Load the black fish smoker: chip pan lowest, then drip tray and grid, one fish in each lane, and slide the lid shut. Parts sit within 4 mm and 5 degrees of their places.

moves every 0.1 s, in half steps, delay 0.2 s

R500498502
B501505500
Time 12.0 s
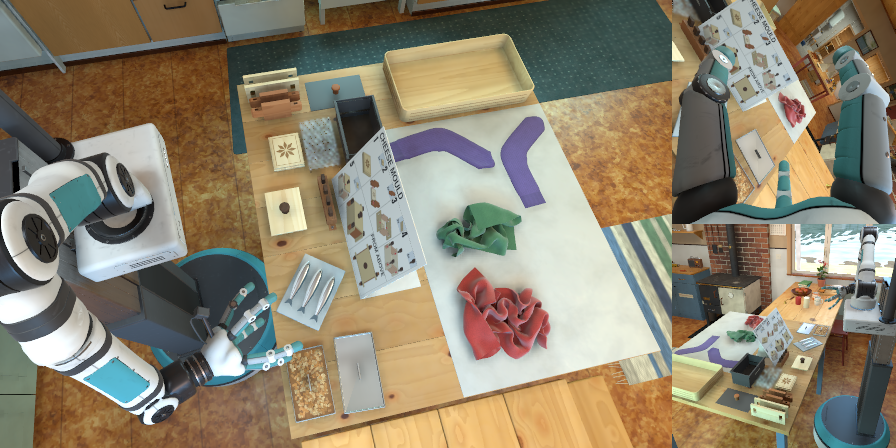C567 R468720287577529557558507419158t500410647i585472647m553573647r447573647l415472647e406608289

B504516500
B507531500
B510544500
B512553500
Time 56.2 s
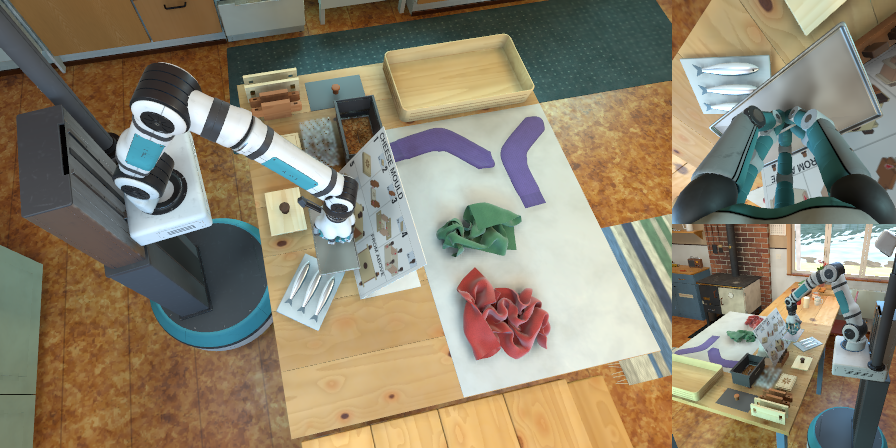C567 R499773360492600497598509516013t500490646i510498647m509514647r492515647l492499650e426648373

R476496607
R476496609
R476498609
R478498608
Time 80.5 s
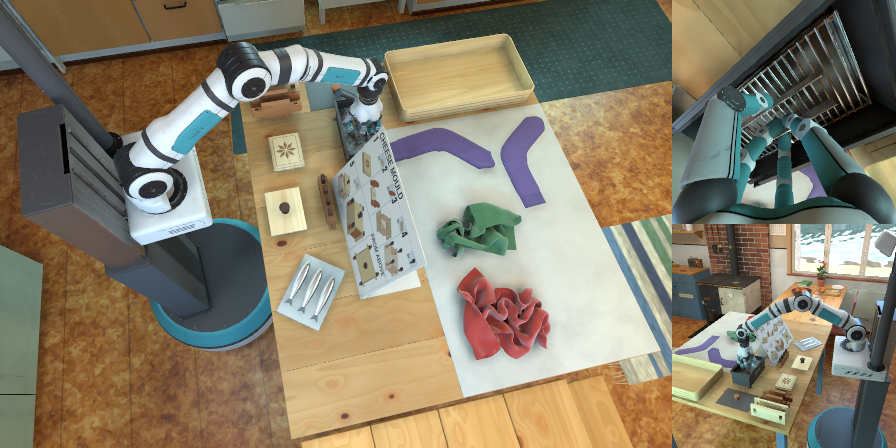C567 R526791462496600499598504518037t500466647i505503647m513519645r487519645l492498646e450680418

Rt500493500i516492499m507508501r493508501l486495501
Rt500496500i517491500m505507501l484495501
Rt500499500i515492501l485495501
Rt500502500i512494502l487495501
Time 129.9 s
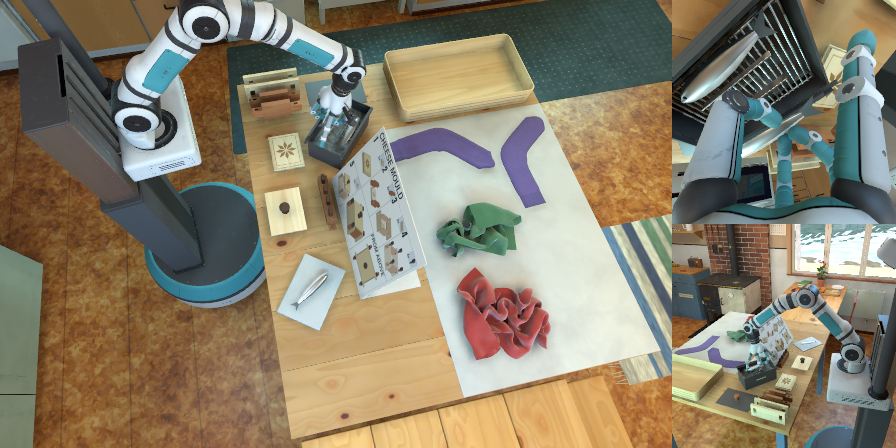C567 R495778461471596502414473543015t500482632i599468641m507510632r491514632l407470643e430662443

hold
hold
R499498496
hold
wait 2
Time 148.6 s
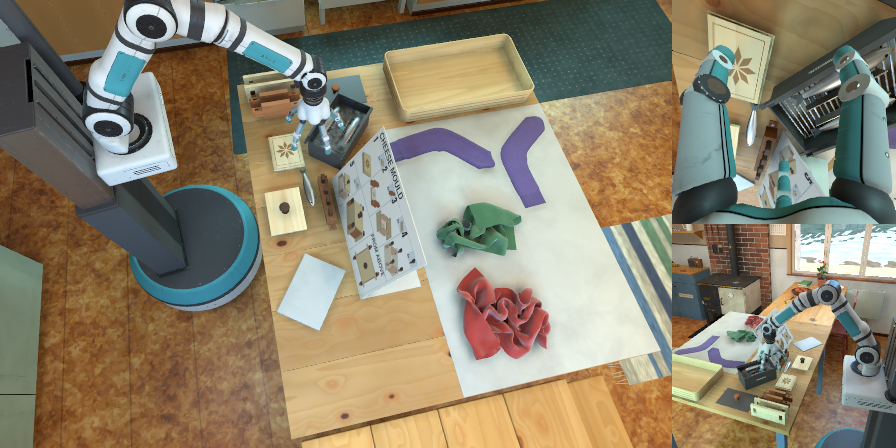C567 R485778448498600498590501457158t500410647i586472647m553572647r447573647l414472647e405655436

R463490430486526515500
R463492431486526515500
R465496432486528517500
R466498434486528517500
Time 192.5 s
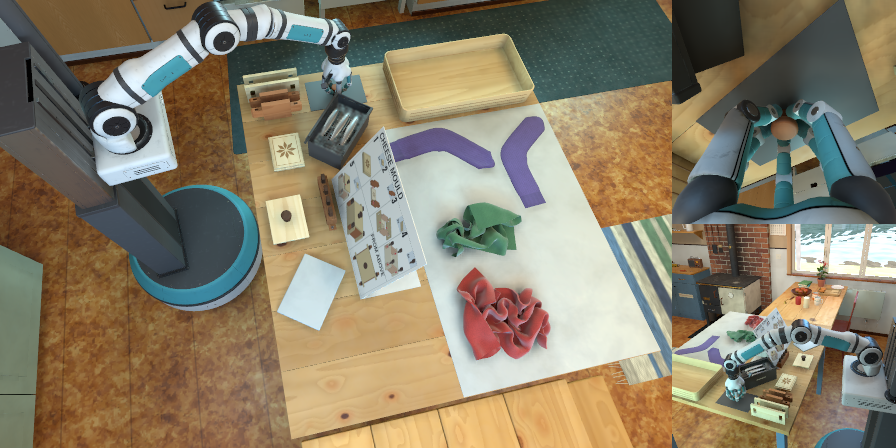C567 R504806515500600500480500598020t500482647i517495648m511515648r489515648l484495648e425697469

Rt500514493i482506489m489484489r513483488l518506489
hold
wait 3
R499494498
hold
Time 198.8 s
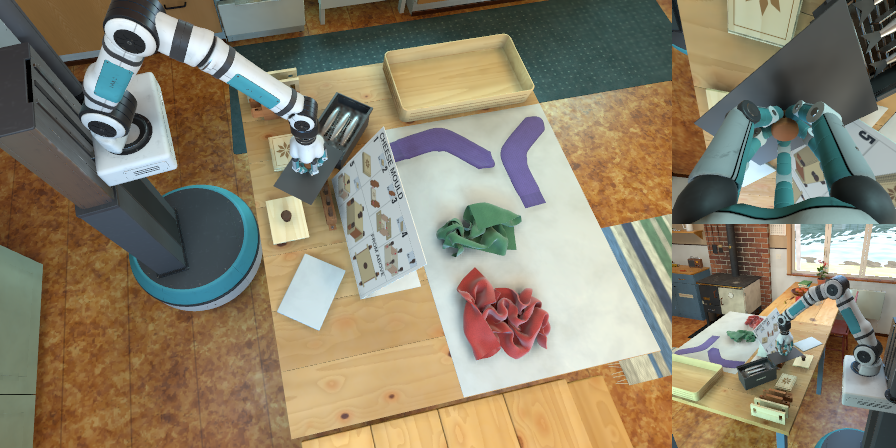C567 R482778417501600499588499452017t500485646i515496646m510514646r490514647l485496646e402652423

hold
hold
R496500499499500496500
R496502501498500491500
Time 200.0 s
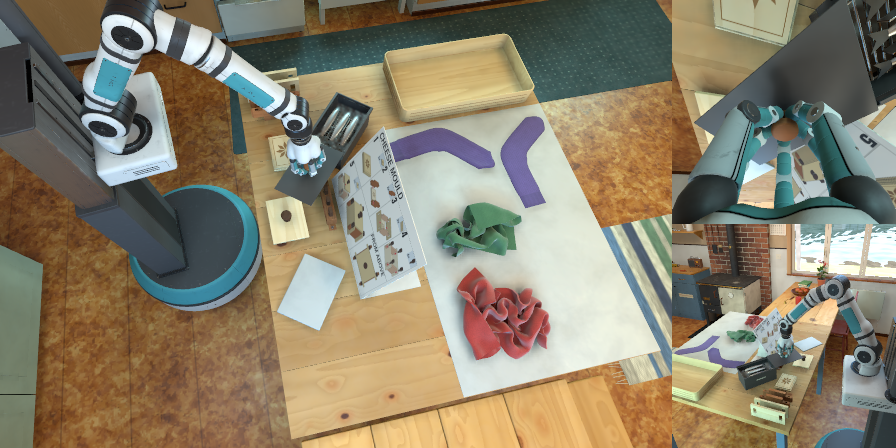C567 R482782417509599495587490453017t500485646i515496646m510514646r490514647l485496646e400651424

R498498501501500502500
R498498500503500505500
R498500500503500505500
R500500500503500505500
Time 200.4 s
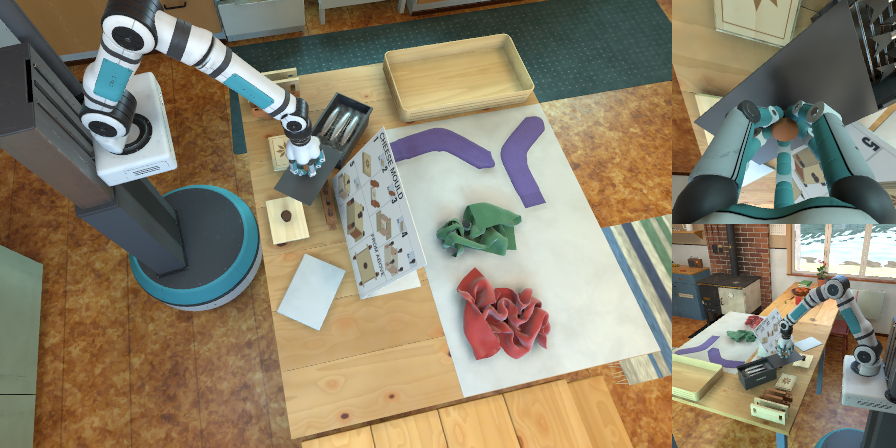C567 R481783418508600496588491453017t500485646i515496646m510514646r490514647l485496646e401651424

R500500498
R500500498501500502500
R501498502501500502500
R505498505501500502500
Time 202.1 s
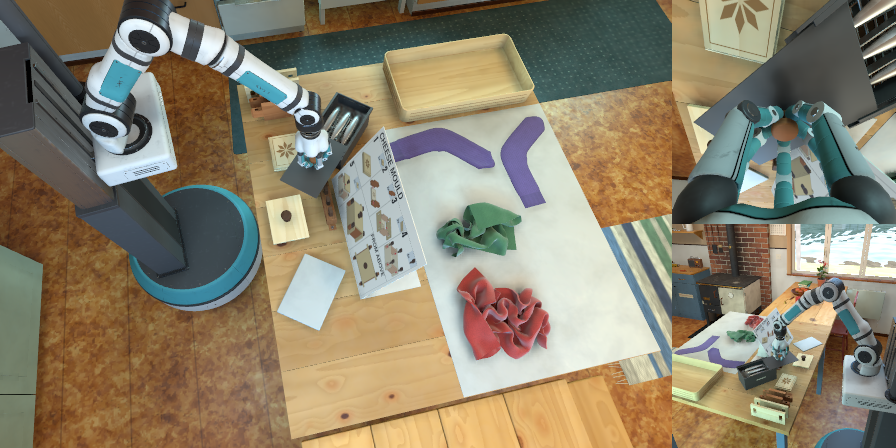C567 R487783426503600499588496452017t500485646i515496646m510514646r490514647l485496646e406655426

R539496575t500510494i484508489r514484488
R541498578500498502500
R541500576500498502500
R540498573
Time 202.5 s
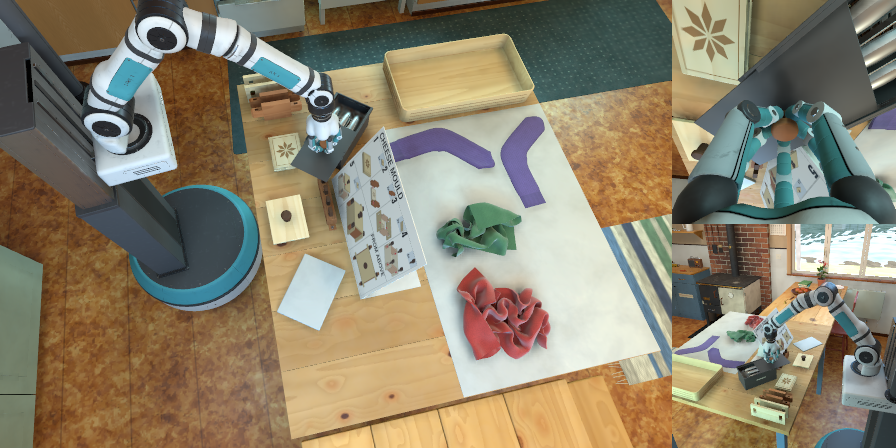C567 R495784441503600497588496452017t500485646i515496646m510514646r490514647l485496646e411659432

R534498566
R530498556500500500500
R521498540
R514498526
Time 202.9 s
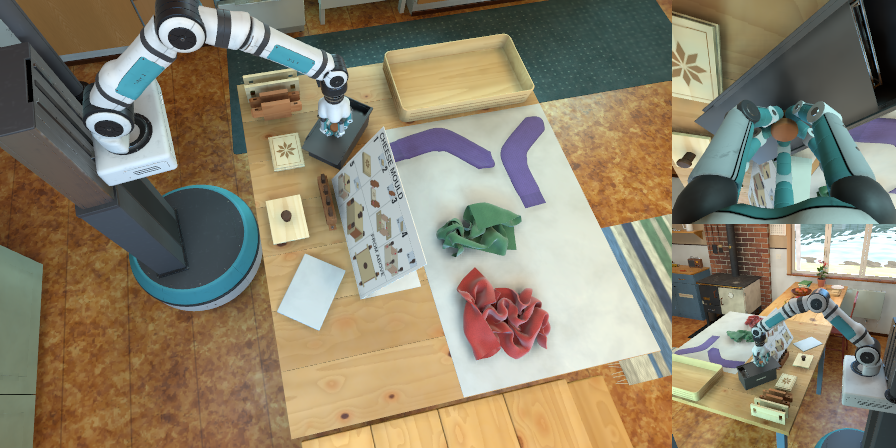C567 R503784457502600497588497453017t500485646i515496646m509514646r490514647l485496646e417666440

R510498519
R508498516t500508496i488506493m491487491r511488491l512505493
Rt500503499i496502498m497496498r504496498l504502498
Rt500499500i501500500m500501500r500501500l499500500
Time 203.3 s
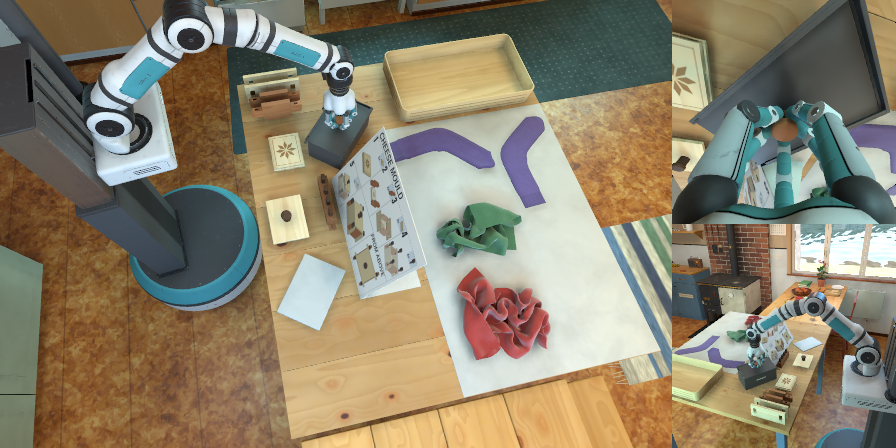C567 R506784463502600496588497453017t500485646i515496646m509514646r490514647l485496646e419670443

hold
R500500500m500501500r500500499
Rt500499499i501500499m501500499r500500499l500500499
Rt500497499i503499499m502502499r499502499l498499499
Rt500492500i507498500m504505500r496506499l494498499
Rt500490501i509496501m506507501r494509499l490496500
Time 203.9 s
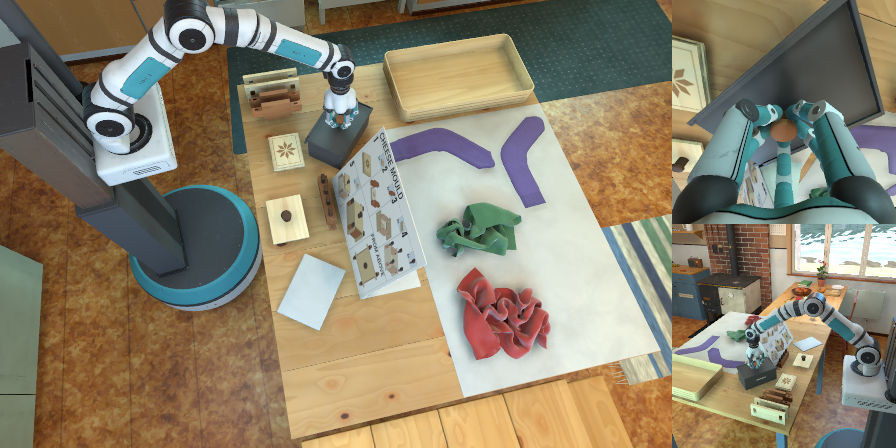C567 R507784463502600497588497453021t500483646i516496646m510516647r488516647l482495647e420670444

Ri508497501r496506500l492497500
Rl496498501
hold
hold
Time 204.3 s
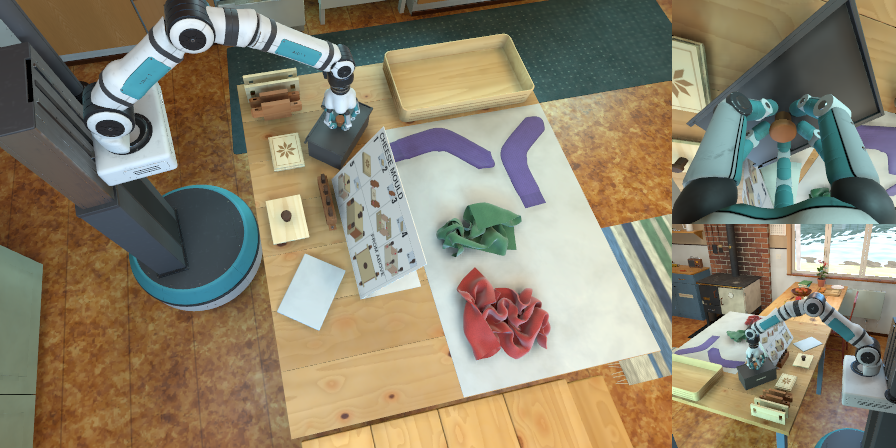C567 R507784464502600497588497453038t500473646i524492646m515521647r484523646l474492646e420670444

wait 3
R499498498r500499500
hold
hold
R499478498
R497458497
R495448497501500494500
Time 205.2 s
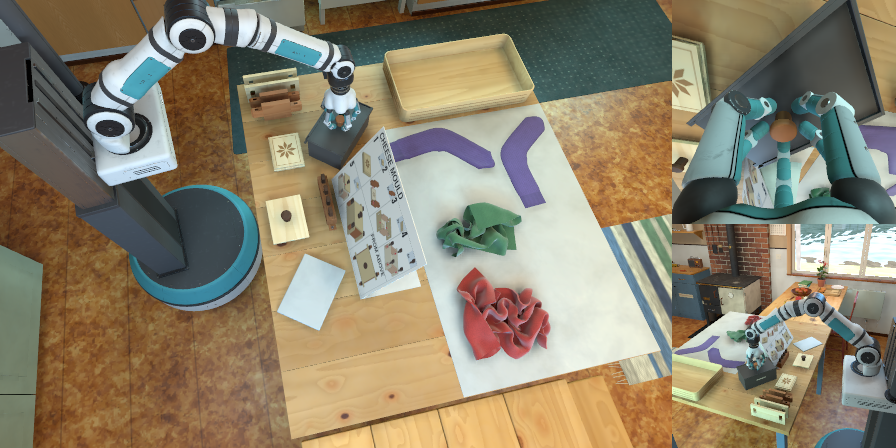C567 R507783463502600497588497453040t500472647i527492646m516523647r483522647l473491647e420670444

R489450495502500490500
R481454493504500482500
R475462492508498477500
R469466491511498472500
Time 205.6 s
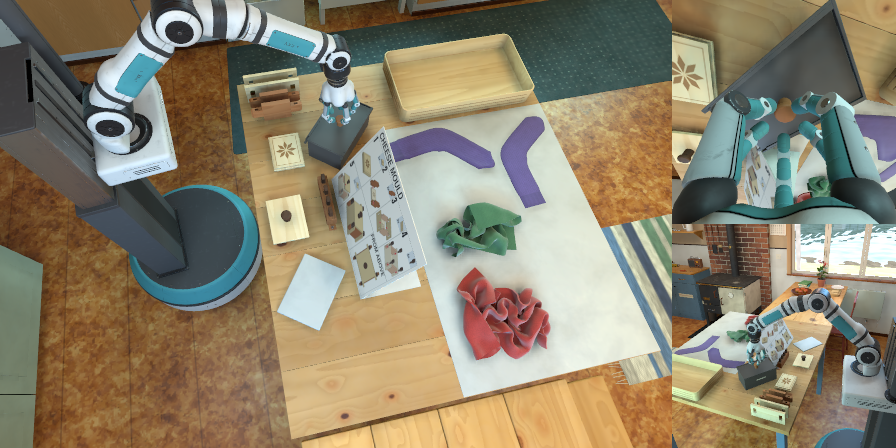C567 R506773463507600498588493453040t500472647i527492646m516523647r483522647l473491647e415664442

R467466490511500470500
R467468490509500469500
R469472491509500471500
R475478492508500477500
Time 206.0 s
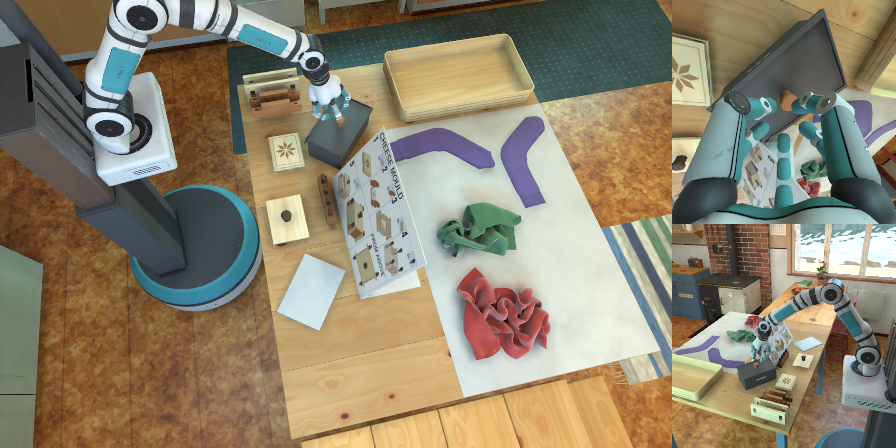C567 R500766462528596505585478453040t500472647i527492646m516523647r483522647l473491647e401652438

R483484494506500485500
R491490496504500493500
hold
R499498498500500498500
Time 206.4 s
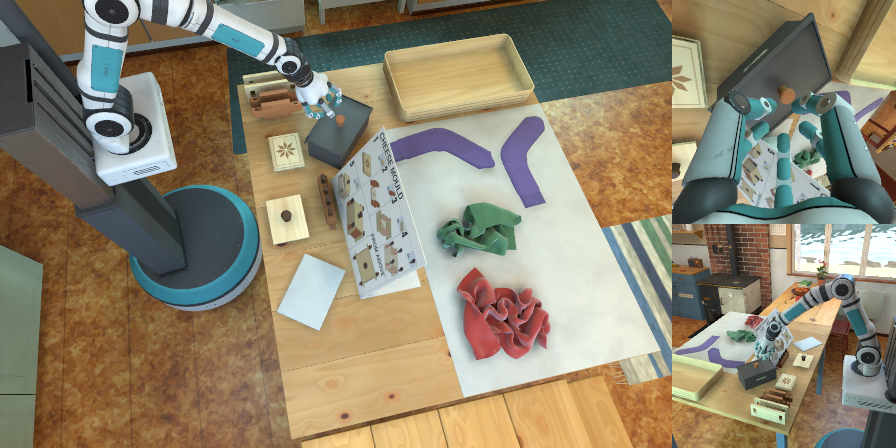C567 R496762461542590510581468451040t500472647i527492646m516523647r483522647l473491647e390646436

hold
hold
R479508503495500503500t500498500i502499500m501501500r499502500l499500500
R457522508490502506500t500495500i505498500m503504500r497505500l495499500
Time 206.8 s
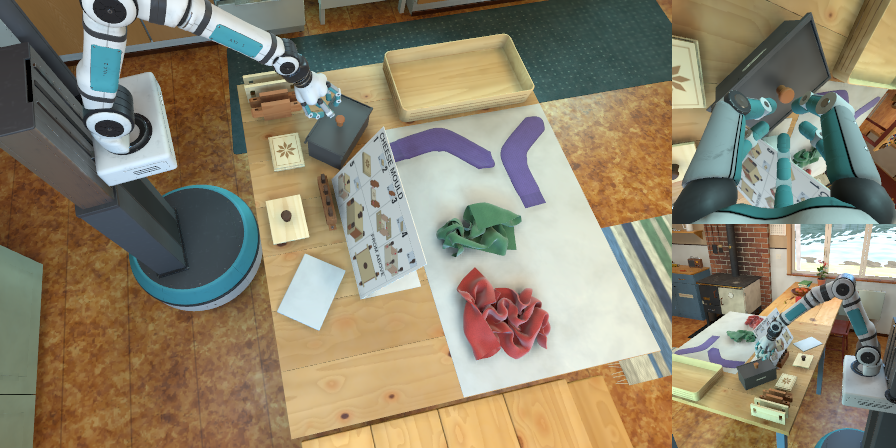C567 R496762461543590510581467451040t500472647i527492646m516523647r483522647l473491647e389645435

R444530511486504505500t500492500i508497500m505507500r495507500l492497500
R441532513486504507500t500490500i510496500m506509500r494509500l490497500
R441532513486502507500t500489500i511496500m507510500r493509500l489496500
R442532511484502506500t500488500i512496500m507510500r493510500l488496500
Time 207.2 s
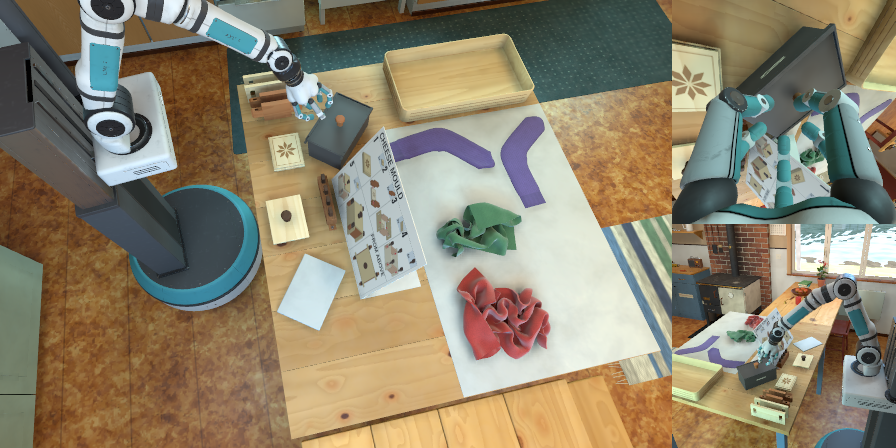C567 R487767462540592502581466452051t500466647i532490646m520527647r480527647l468490647e387645437

R440532510484504506500t500488500i512496500m507510500r493510500l488496500
R442534511486504507500t500489500i511497500m507510500r493510500l488496500
R446540510486504507500i508498500
R457544506488502505500
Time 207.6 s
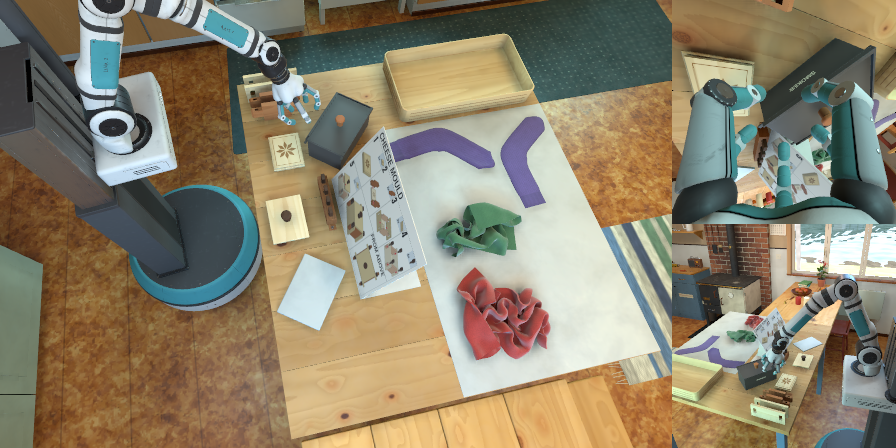C567 R474774465535593491582465454079t500451647i545485646m528538647r472538647l455485647e386644441

R475546500493502504500
R495546495
R509544490498500501500
R513538487
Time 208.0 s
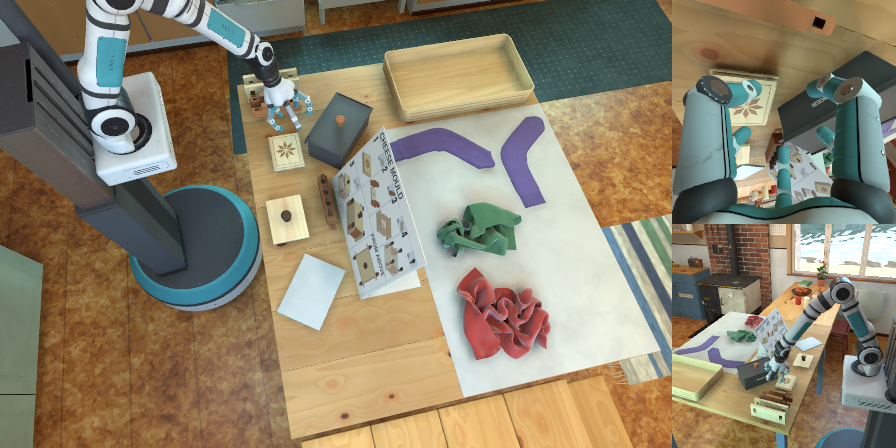C567 R467784466532593484582464456091t500446647i551484646m531544647r468544647l449483647e388647445

R515522489
R515508489
R515500487502498499500
R518498486502494500500
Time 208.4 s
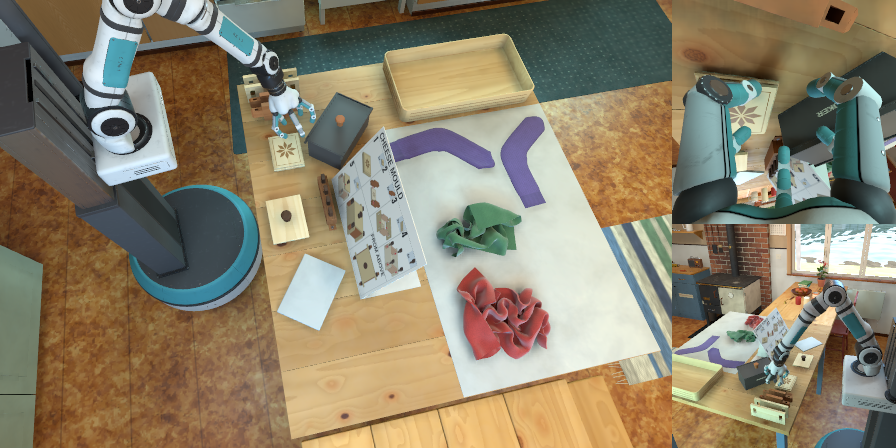C567 R470791464531593483582464456092t500446647i551484646m531544647r468544647l449483647e395651448

R518498484500492500500
R521498480500490500500
R522498478500486500500r500505500
R522498478500484500500m502504500
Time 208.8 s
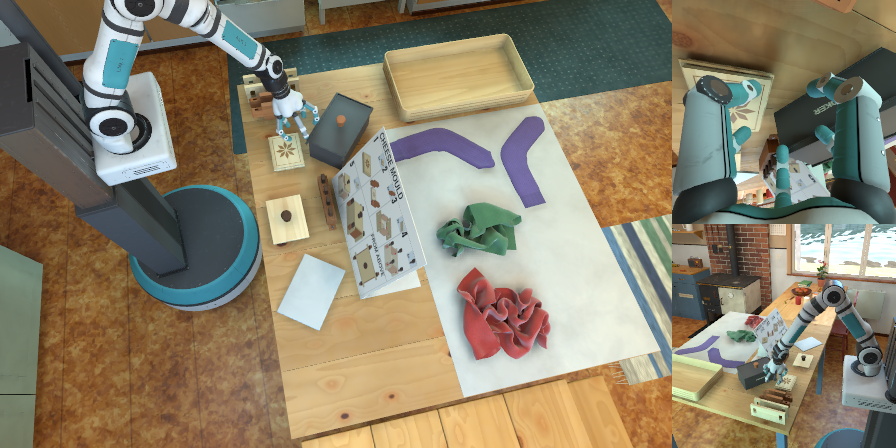C567 R474791461532593484584464459088t500446647i551484646m531541647r468540646l449483647e397651446

R521500480500486498500m502505500r501506501
R519500480500486498500m502506500r501507501
R520498478500486500500r501507501
R520498478502486500500m502505500
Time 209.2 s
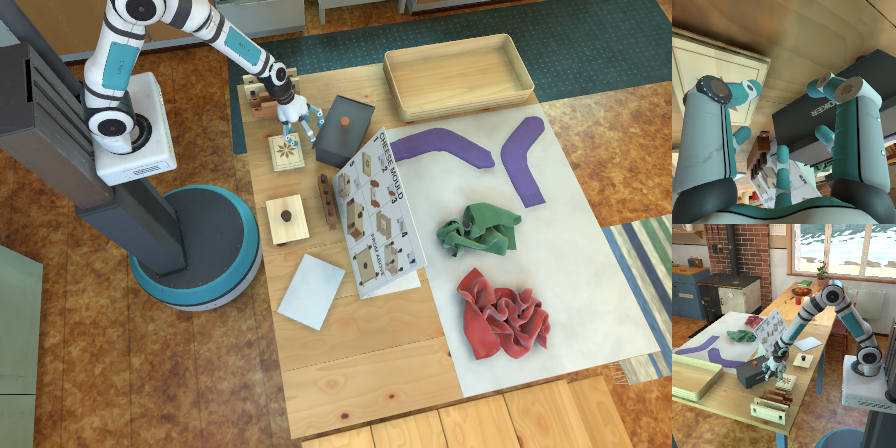C567 R478791458534593487587464468089t500446647i551484646m531541646r468541646l449483647e398652444

R521498480502486500500m502505500r500507500
R521498480500486500500m502505500
R521498480500486500500
R521498480500486500500r499506500
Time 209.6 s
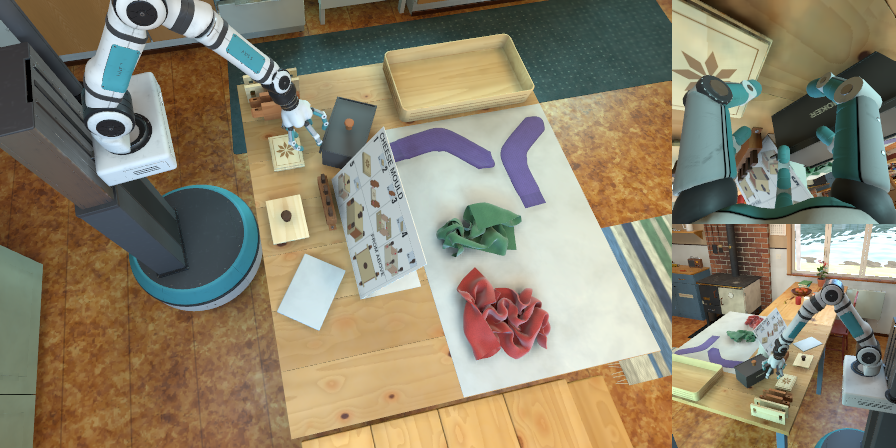C567 R482791454535593491590464477091t500446647i551484646m532543646r469543647l448483647e400652441

R523496483500486498500
R524496485500486498500m501504501
R516496492r499506501
R507498496500496500500
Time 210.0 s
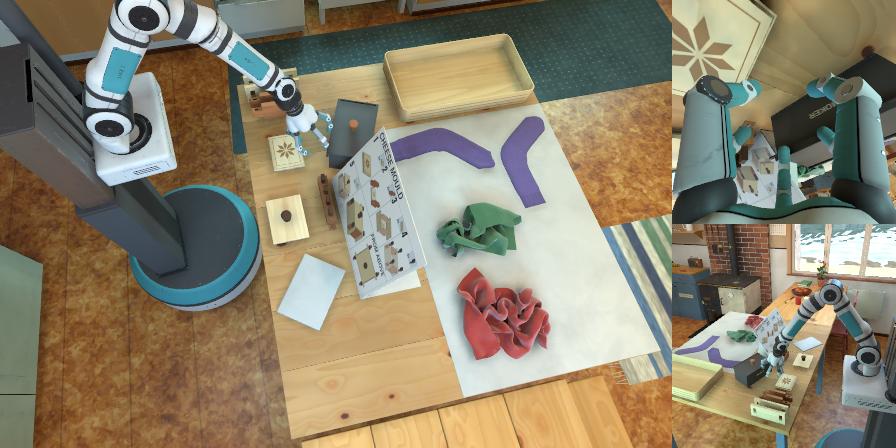C567 R486791450536593494592464486092t500446647i551484646m532544646r468543646l448483647e402653439

R502498499
Rm501503500r500505500
R500496500m501502500
R491488502
R481478502
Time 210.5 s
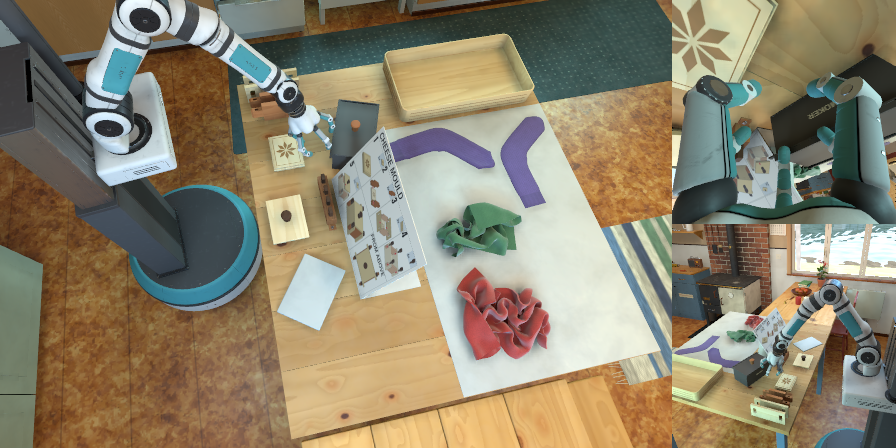C567 R487791450536593495593464488093t500446647i551484646m532545647r468544647l448483647e402653438

R479464501m500499500r500503500
R487450501m499498500r500497500
R499432504502500500500m499497500r500495500
R510418509504500499500
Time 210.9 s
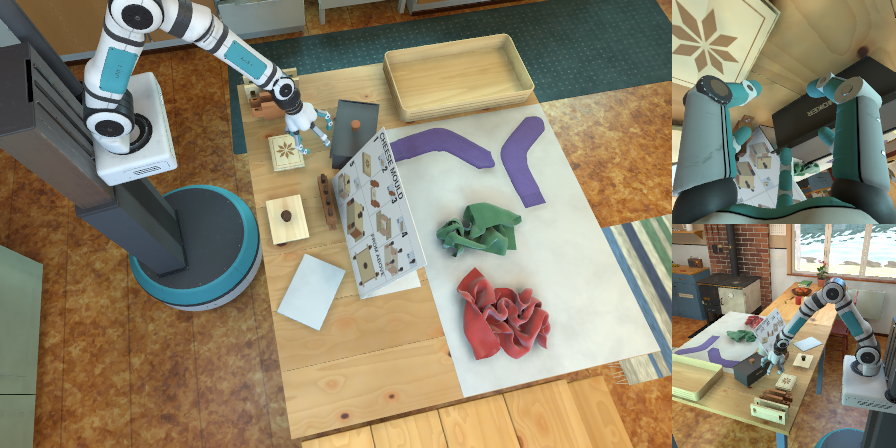C567 R485787450536593495592464488096t500446647i551484646m533546647r468549647l448483647e398650437

R524412520509498496500
R534416531512496493500
R541424535514496491500
R541434535514498493500
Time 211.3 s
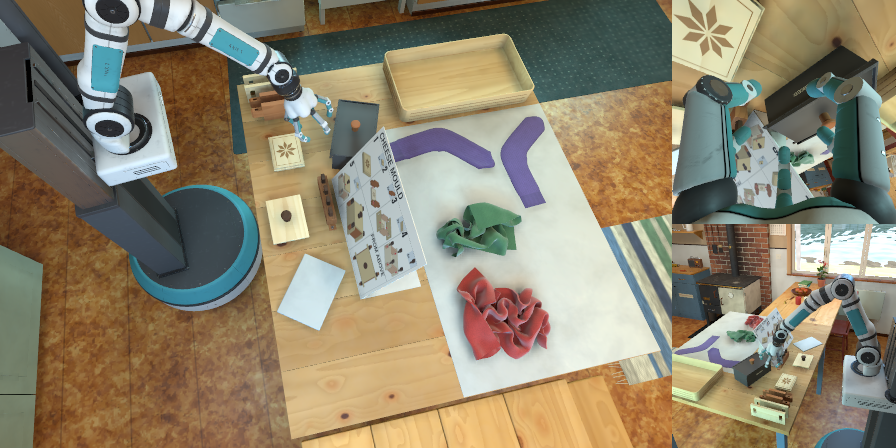C567 R487771453537593499592463488092t500446647i551484646m532544647r468544647l448483647e389645435

R534446529512498495500
R523460522510498494500
R512478511
hold
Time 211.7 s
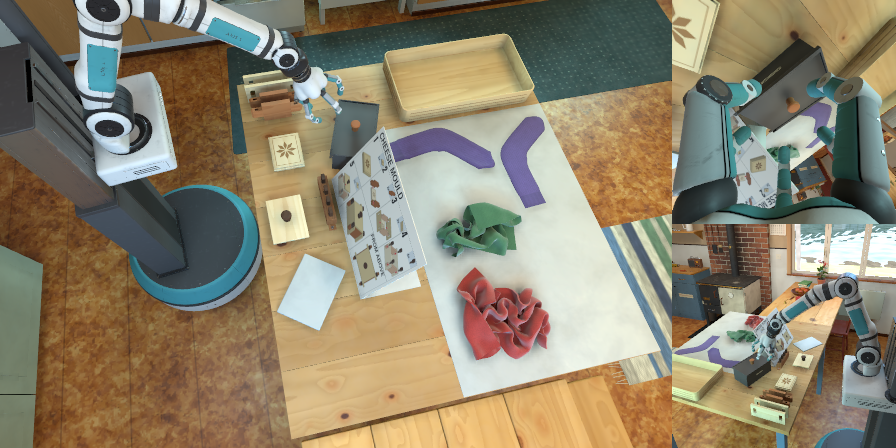C567 R495757461542591508590460486092t500446647i551484646m532544647r468544647l448483647e386644435

R499498498
hold
hold
hold
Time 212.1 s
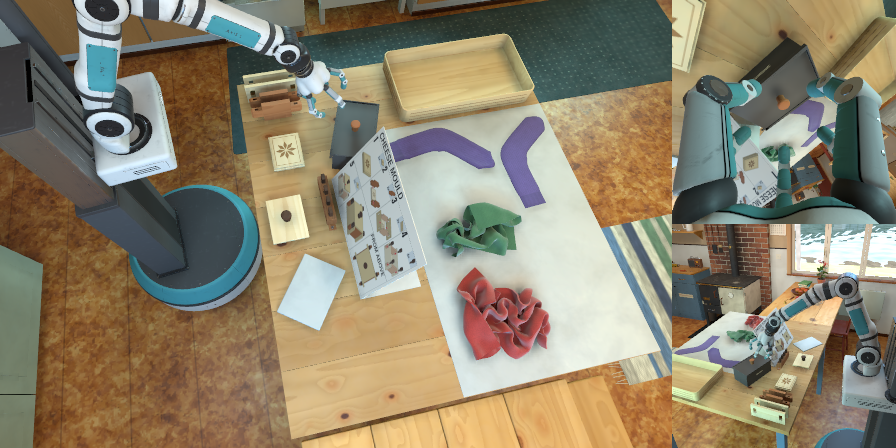C567 R497754462543590510590458485092t500446647i551484646m532544647r468544647l448483647e386644435

hold
hold
hold
hold
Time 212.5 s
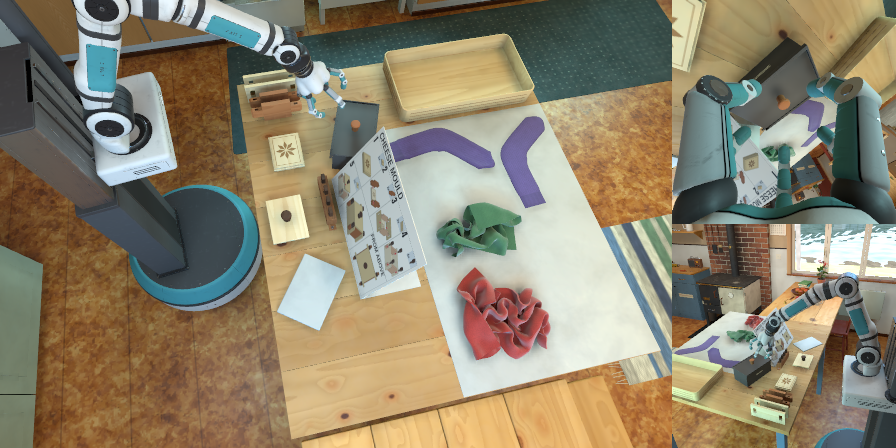C567 R497754462543590510590458485092t500446647i551484646m532544647r468544647l448483647e386644435

hold
hold
hold
hold
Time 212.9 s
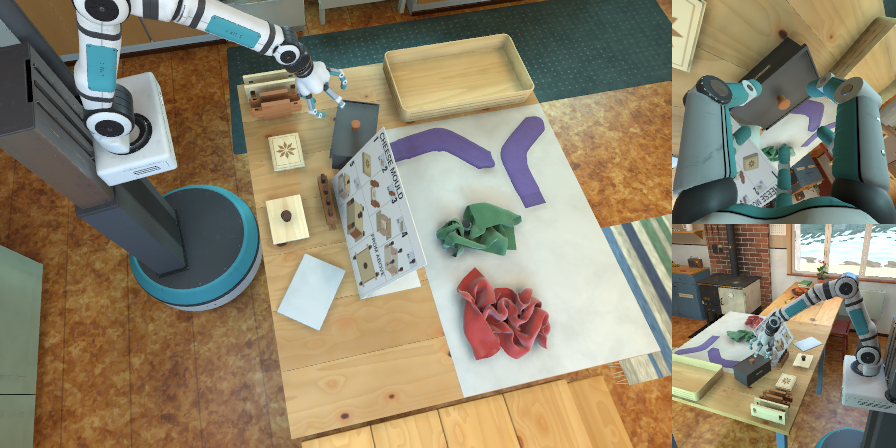C567 R497754462543590510590458485092t500446647i551484646m532544647r468544647l448483647e386644435

done
